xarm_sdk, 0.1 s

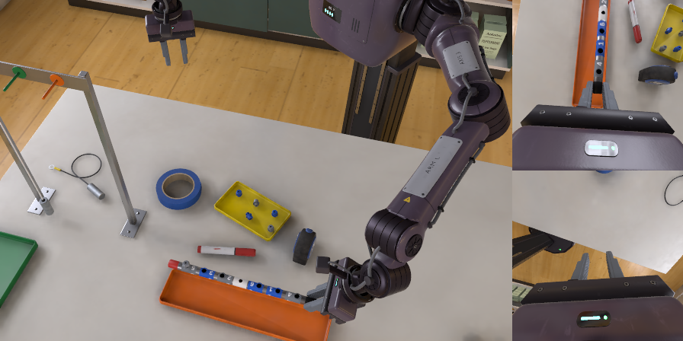R 487 -229 226, 0 4 -100, 85 -53 -2, 32. L 645 418 93, 28 -47 -84, -85 -52 0, 17. Base. Camera 1029 683 1086, -41 -47 -78, -75 67 0
right.set_servo_cartesian([486.9, -228.9, 226.4, -178.8, -1.9, 57.8])
right.set_gripper_position(245)
left.set_servo_cartesian([644.8, 418.4, 93.4, 179.9, -33.0, -58.7])
left.set_gripper_position(133)
base.move(0.0, 0.0, 0.0)

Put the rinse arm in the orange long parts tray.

right.set_servo_cartesian([486.7, -228.8, 226.5, -178.7, -1.9, 57.8])
left.set_servo_cartesian([653.3, 427.3, 72.7, 180.1, -33.2, -58.7])
left.set_gripper_position(1)
base.move(0.1, 0.0, 0.0)
